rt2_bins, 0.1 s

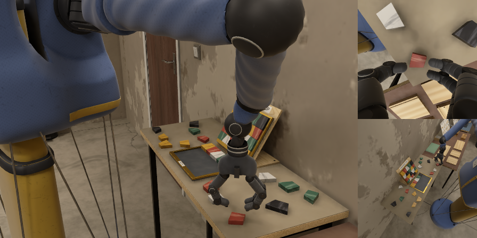R 312 -536 52, 0 0 -100, 63 -78 0, 45, tips 0 -34 159, 15 33 160, -15 33 160. Base. Camera -413 -1161 669, 60 73 -33, 76 -64 -4

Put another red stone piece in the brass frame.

0 128 128 126 128 128 128 179 128 128 128 128 128 128 128 128 128 128 128 128
